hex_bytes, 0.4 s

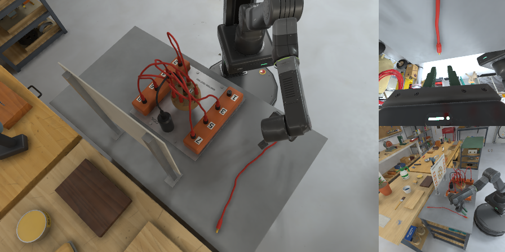R 293 896 408, 46 78 42, -68 0 74, 28. Base. Camera 981, -9 90 42, 100 10 0

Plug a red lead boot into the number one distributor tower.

8897DB89F7D87847DDBF0800800800
